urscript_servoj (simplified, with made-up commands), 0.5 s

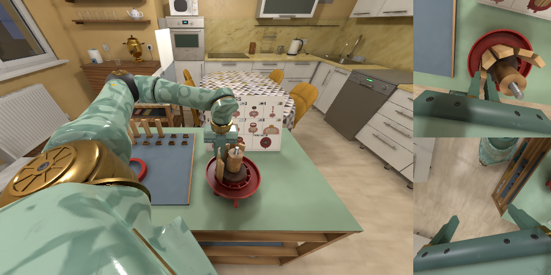R joints 132 59 -94 115 -112 133 -170, 390 -271 378, 0 0 -100, 0 100 0, 110. L joints 110 70 -106 122 -120 100 69, 405 316 175, 0 0 -100, 74 -67 0, 11. Torso joints 309. Base. Head 50 40. Camera 133 65 564, 49 59 -64, 76 -64 0
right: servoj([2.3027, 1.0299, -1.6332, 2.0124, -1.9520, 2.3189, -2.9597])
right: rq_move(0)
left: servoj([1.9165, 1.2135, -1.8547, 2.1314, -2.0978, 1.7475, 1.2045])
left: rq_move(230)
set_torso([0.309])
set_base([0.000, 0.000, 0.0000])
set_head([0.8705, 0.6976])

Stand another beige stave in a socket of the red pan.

left: servoj([1.8691, 1.2088, -1.8657, 2.1270, -2.1221, 1.7001, 1.2318])
left: rq_move(255)
